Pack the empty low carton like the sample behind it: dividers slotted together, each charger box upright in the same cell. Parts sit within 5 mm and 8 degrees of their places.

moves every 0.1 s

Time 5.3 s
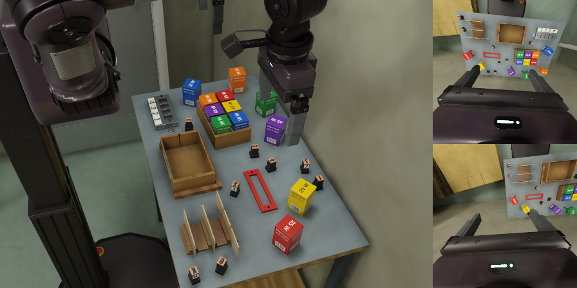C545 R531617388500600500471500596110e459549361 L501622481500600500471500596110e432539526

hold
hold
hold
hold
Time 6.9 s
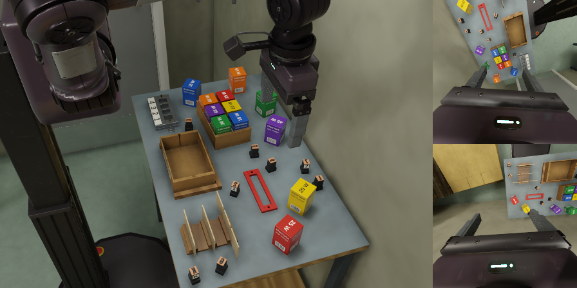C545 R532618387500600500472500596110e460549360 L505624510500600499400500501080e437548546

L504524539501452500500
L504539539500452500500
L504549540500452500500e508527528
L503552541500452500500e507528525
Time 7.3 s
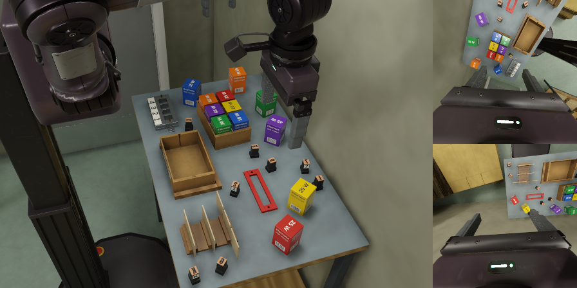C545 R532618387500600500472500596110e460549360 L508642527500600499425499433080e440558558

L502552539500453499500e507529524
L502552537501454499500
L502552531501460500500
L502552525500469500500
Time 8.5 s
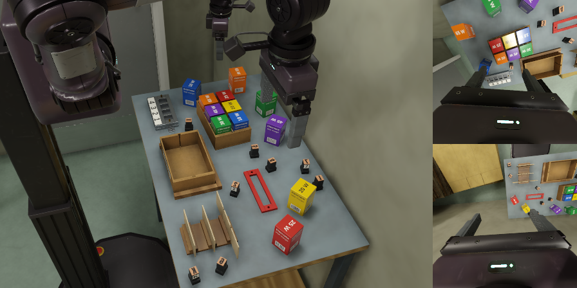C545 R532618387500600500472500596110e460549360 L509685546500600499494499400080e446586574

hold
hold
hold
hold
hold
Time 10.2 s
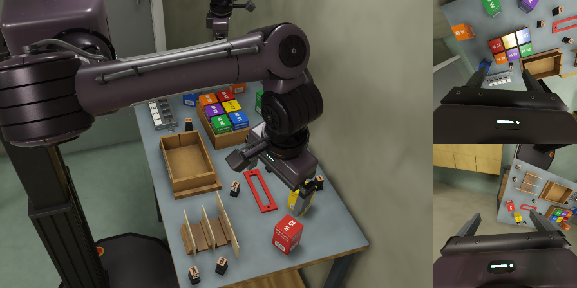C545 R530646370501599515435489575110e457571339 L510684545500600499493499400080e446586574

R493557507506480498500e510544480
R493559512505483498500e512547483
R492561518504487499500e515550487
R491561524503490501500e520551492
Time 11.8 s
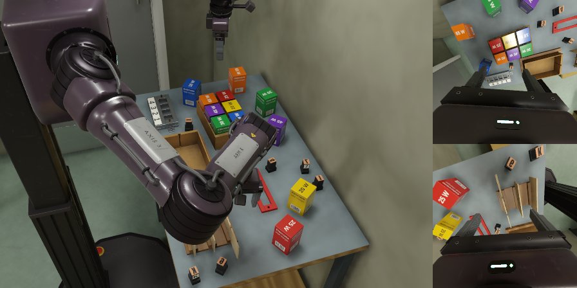C545 R516722420493600506401494489110e497630351 L509685546500600499493499400080e446586574

R496507512496489495500e515503516
R498505509497491496500e512502514
R498503506498494497500e508502510
R499501503499497498500e505501506
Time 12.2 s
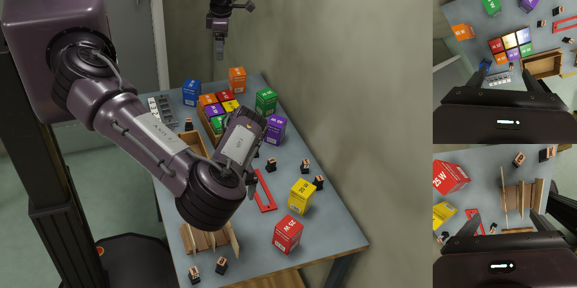C545 R514725425500600500404500472110e502630357 L509685546500600499493499400080e446586574

hold
hold
hold
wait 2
R498499500
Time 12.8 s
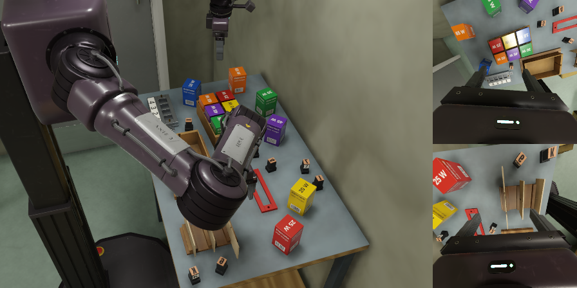C545 R514725425500600500404500472110e502630357 L509685546500600499493499400080e446586574

R498499499
hold
hold
hold
R498503500500499500460
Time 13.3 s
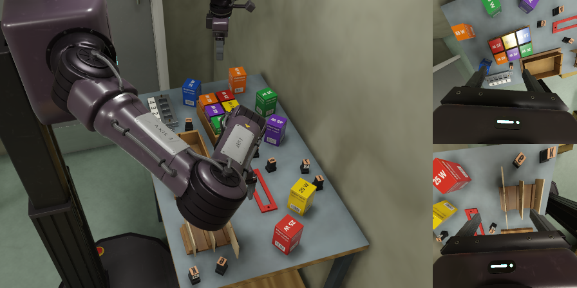C545 R514725425500600500404500472110e502630357 L509685546500600499493499400080e446586574

R497508500500499500460
R498517500500500500460
R499525499500500500460
R499529499500500500460
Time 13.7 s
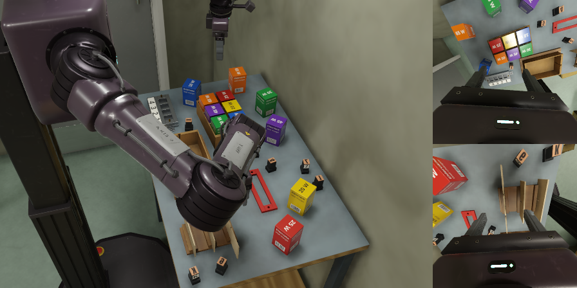C545 R514733425500600500404500471076e502634358 L509685546500600499493499400080e446586574

R499529500500500500460
R499529500500500499460
R499527499500500499460
R498519500501500500473
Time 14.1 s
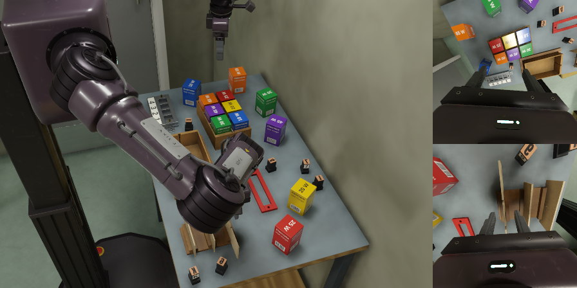C545 R514746425500600500404500471034e501639361 L509685546500600499493499400080e446586574

R499510500501500500466
R499505499
R499503500
hold
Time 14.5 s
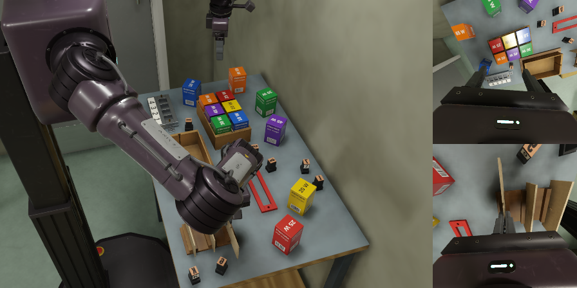C545 R514749425500600500404500471002e501640361 L509685546500600499493499400080e446586574

hold
hold
R498496499
R498488500
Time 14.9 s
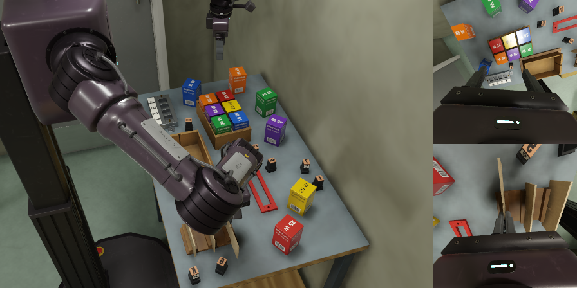C545 R514747425500600500404500471002e501640361 L510685546500600499493499400080e446586574

R499470500e504486497
R498456501
R494451509
R489454518
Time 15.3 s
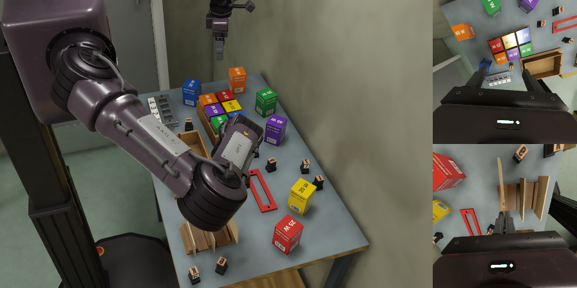C545 R512729428500600501404501471002e502633358 L509684545500600499493499400080e446586574

R482469532e519496524
R476484545500500501500e529494543
R474494553e533490556
R473498555501500500500e528490562
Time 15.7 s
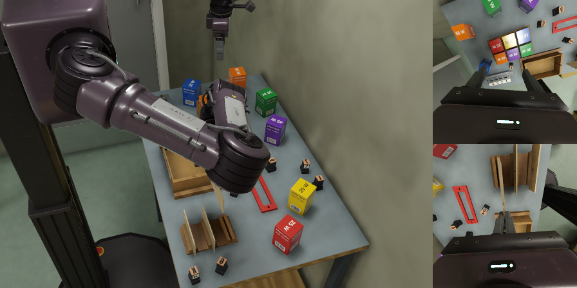C545 R502723448499600501404500471002e513630375 L510685546500600499493499400080e446586574

R471499554e519496563
R470499553501500500500e512498564
R470499553e506498564
R472499552502500501500e499499560
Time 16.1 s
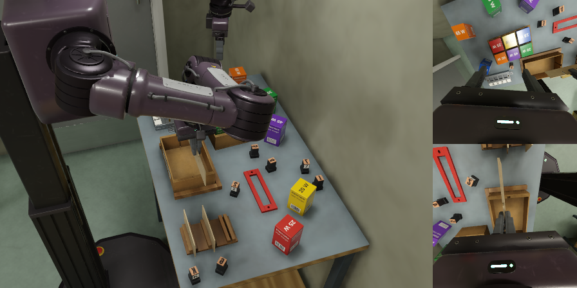C545 R489723472499600502404500471002e518629404 L509685546500600499493499400080e446586574

R475499547e495496554
R479500538e493496544
R487499524
R493500511
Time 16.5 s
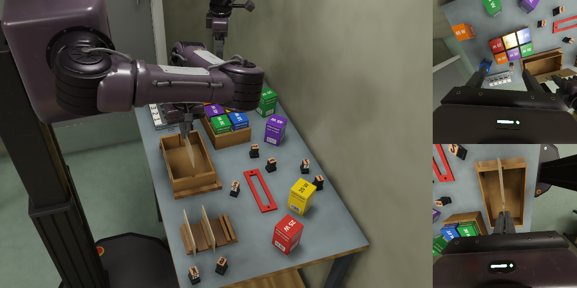C545 R482723487499600503404500471002e516628423 L509685546500600499493499400080e446586574

R497506502
R499513499
R500516499
R499515499
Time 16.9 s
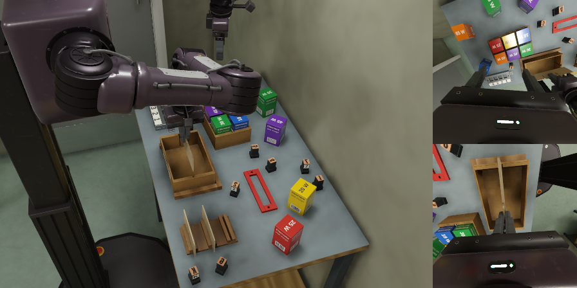C545 R482729487498600503404499471002e514631425 L509685546500600499493499400080e446586574

R499509499
hold
hold
hold
hold
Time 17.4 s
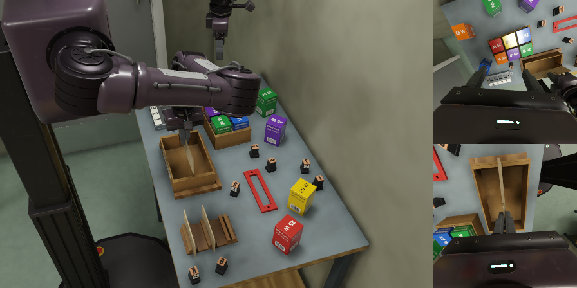C545 R481730487498600503404499471002e514632425 L509685546500600499493499400080e446586574

hold
hold
R499499498
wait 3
R500504499
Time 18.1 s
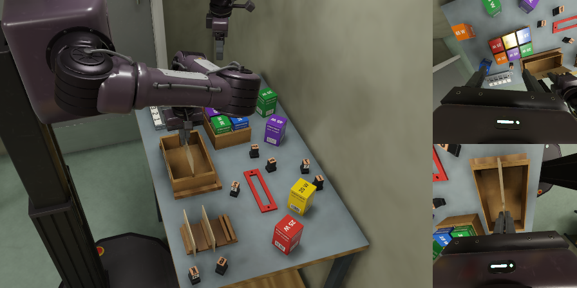C545 R481730487498600503404499471002e514632424 L509685546500600499493499400080e446586574

R501508499501500499500
R500509499
R500508499
R499506498
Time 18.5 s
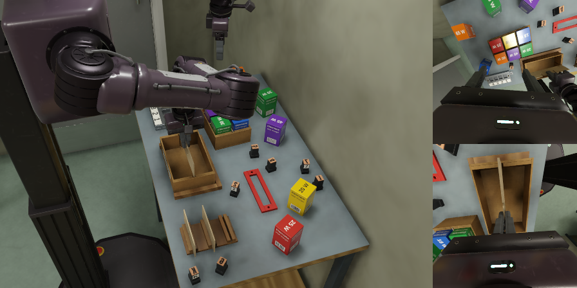C545 R482734487499600504404500471002e513634424 L509685546500600499493499400080e446586574

R499504497
R500505497499500500500
R500508499498500500500
R499512500498500500500
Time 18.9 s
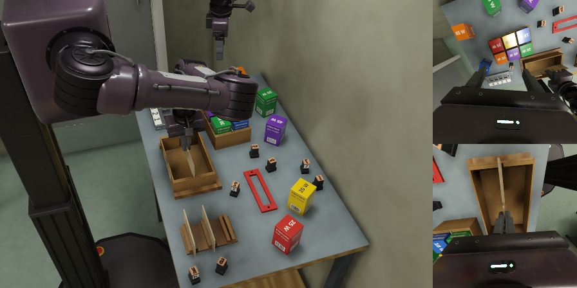C545 R482737487499600502404500471002e513636425 L509685546500600499493499400080e446586574

R498514500498500499500
R499516500
R499517500
R500517499e495506505
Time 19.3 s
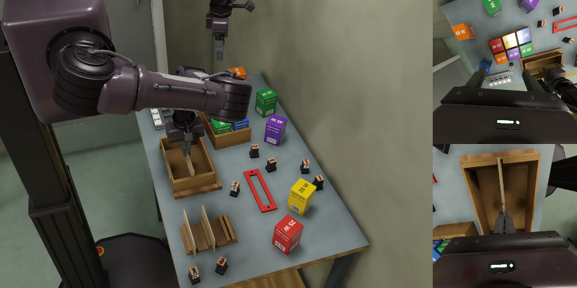C545 R482744487500600500404500471002e510640428 L509685546500600499493499400080e446586574

R499515499
R499510499
R499506499
hold
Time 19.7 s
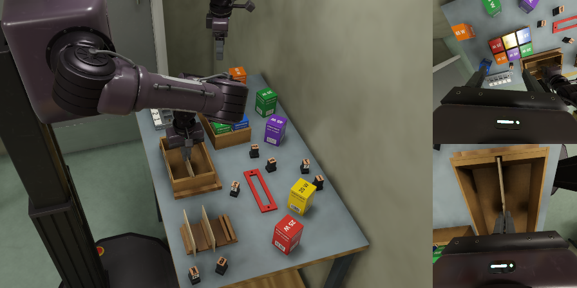C545 R482750487500600501404500471002e508641429 L509685546500600499493499400080e446586574

hold
hold
hold
R499501498
hold
hold
R500501499500500500520
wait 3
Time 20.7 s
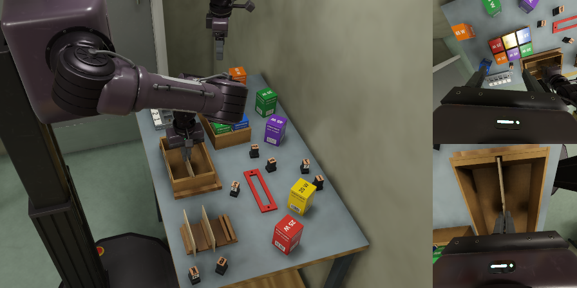C545 R482750487500600501404500471002e508641429 L509685546500600499493499400080e446586574

hold
hold
hold
hold
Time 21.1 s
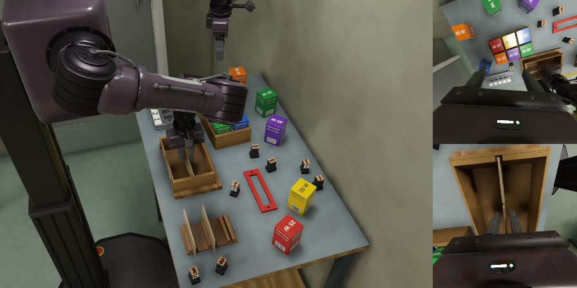C545 R482750487500600500404500471022e508642429 L509685546500600499493499400080e446586574

R499496498
R499489499
R499476499
R500461498
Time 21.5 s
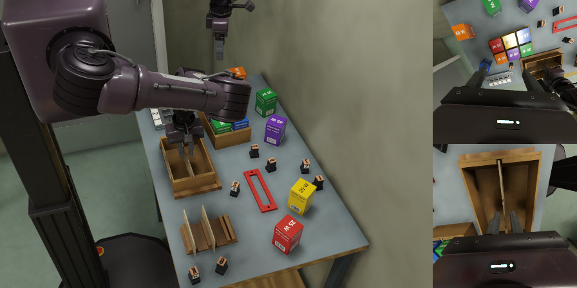C545 R482742487500600501404500471022e510639428 L509685546500600499493499400080e446586574

R501451493e513474493
R503449485
R507459471
R512476454
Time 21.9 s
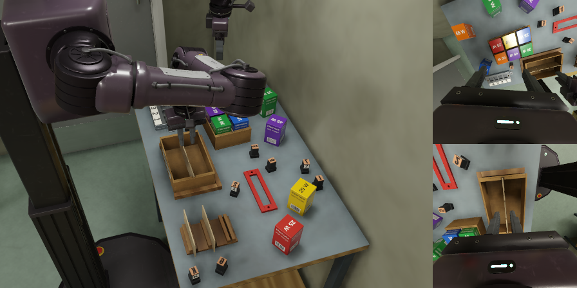C545 R484723478500600501404501471022e516628420 L509685546500600499493499400080e446586574

R515489443
R516497439e506487441
R516499438
R516500438
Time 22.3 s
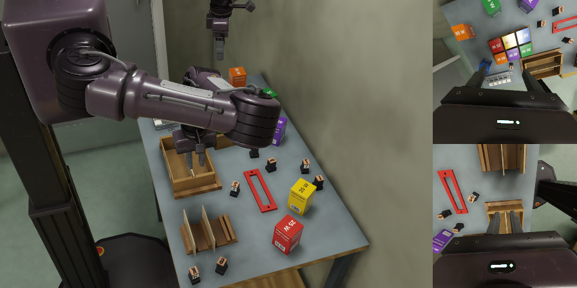C545 R492722451500600501404500471022e519623393 L510685546500600499493499400080e446586574

R516500439
R516500438e478484434
R515500441
R514500448
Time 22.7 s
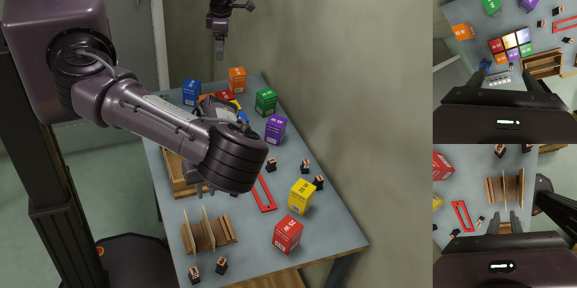C545 R500722426500600501404500471022e510617364 L509685546500600499493499400080e446586574

R510501460
R506502476
R502511489
R501525497
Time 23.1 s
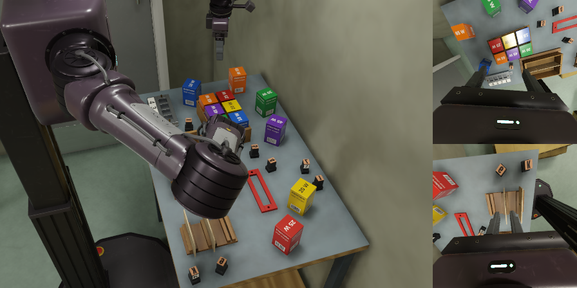C545 R502726416500600501404500471022e501616352 L509684545500600499493499400080e446586574

R500529500
R499524500
R499514500
hold
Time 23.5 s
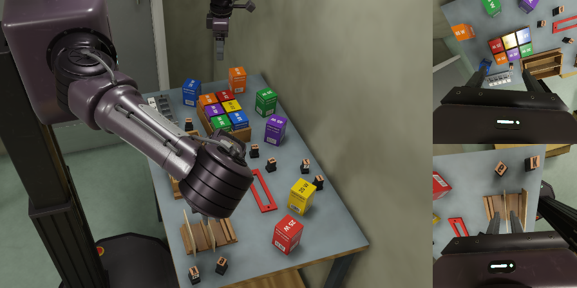C545 R503735416500600500404500471022e503621355 L510685546500600499493499400080e446586574

R498500500
hold
hold
hold
hold
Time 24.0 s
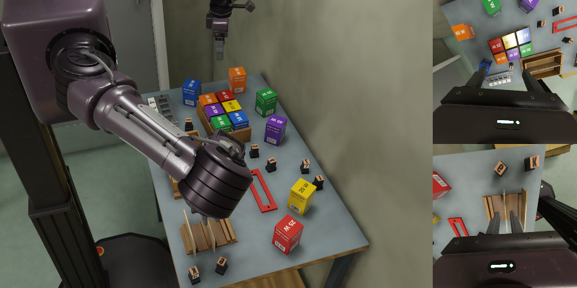C545 R502735416500600500404500471022e503621355 L509685546500600499493499400080e446586574

R499499500
hold
R499499501
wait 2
R498502500
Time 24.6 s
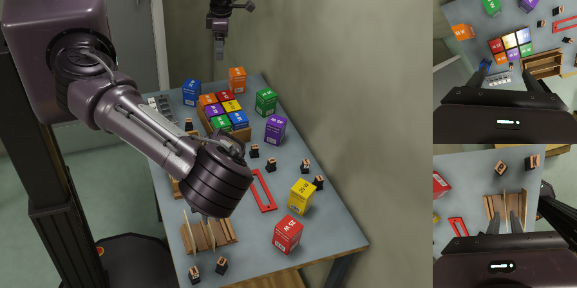C545 R502735417500600500404500471022e503621355 L509685546500600499493499400080e446586574

R497506500499501500500
R498514499
R499521500500500500500
R499525500
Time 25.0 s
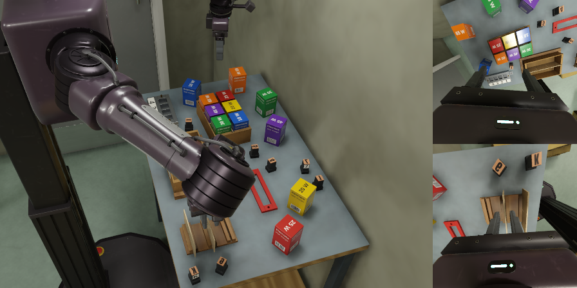C545 R502741417500600500404500472022e505624358 L509685546500600499493499400080e446586574

R499524500
R499516499
R500508499500500500478
R500504500
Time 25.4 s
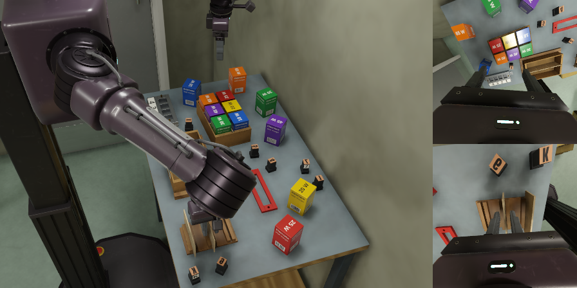C545 R502749416500600500404500472022e505628361 L509685546500600499493499400080e446586574

R499502500
R499501500
Re498503499
hold
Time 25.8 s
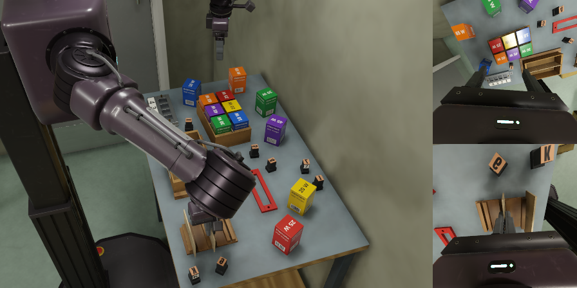C545 R502749417500600500404500472002e505629361 L509685546500600499493499400080e446586574

hold
hold
hold
R499493499
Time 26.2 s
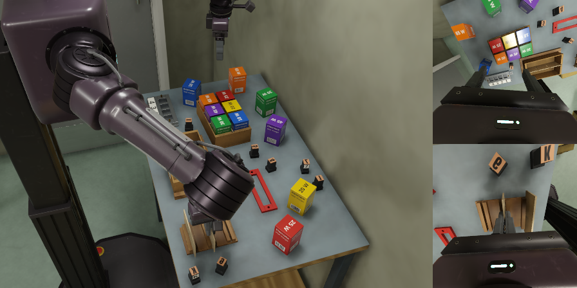C545 R502749417500600500404499472002e505629360 L509685546500600499493499400080e446586574

R499483499
R499466501
R498453504500497500500
R496450514500490500500e505479499
